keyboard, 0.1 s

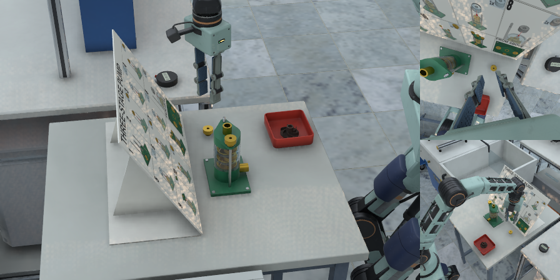R -7 919 1347, 1 100 0, -63 1 78, 35. Base. Camera 1059, 0 62 78, 100 0 0

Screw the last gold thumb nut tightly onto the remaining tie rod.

> f19 w4 q5
